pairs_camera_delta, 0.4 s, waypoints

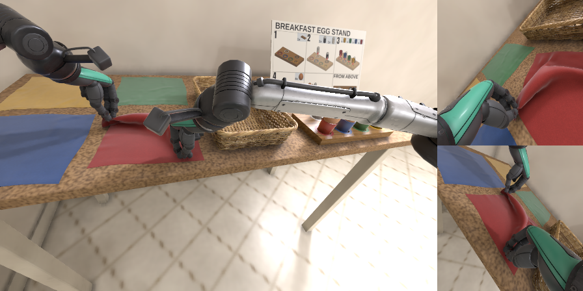R -79 21 414, -11 75 65, -62 -56 55, 0, tips 16 50 122, 24 55 125, 5 42 122, -11 43 56, -22 42 51. L -288 -82 460, -11 75 65, -9 64 -76, 0, tips 19 -38 123, 24 -50 124, 6 -43 123, -10 -43 56, -22 -42 51. Base. Head -18 20. Camera 1107, 11 -76 -65

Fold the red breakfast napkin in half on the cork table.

R: position x=+3 y=+5 z=-3 rotation rx=-0.2 ry=+0.1 rz=-0.2 thumb thumb_x=+2 thumb_y=+18 thumb_z=-10 index index_x=-3 index_y=-14 index_z=-6 middle middle_x=+0 middle_y=-5 middle_z=-4 ring ring_x=+0 ring_y=+0 ring_z=+0 little little_x=+0 little_y=-1 little_z=+1 | L: position x=+3 y=+3 z=-4 rotation rx=-0.1 ry=+0.1 rz=+0.0 thumb thumb_x=+0 thumb_y=-21 thumb_z=-9 index index_x=-3 index_y=+9 index_z=-4 middle middle_x=-1 middle_y=+8 middle_z=-5 ring ring_x=+0 ring_y=+0 ring_z=+0 little little_x=+1 little_y=-1 little_z=+1 | base forward=+0 left=+0 turn_left=+0.0
